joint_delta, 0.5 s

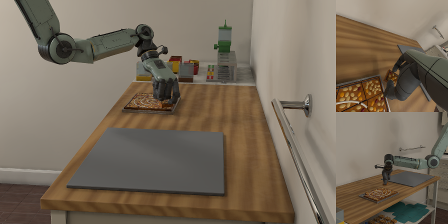R joints -30 20 79 -38 -99 86, 601 159 47, 0 -1 -100, 47 -88 0, 20, tips 23 29 129, 23 82 131, 8 54 76, -13 52 68. Torso joints 736. Base. Camera 331 -1643 513, 15 95 -26, 99 -15 1

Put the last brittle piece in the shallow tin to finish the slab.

R428586366523648385485t500505498i501494498m500500500r500500500 B500500500
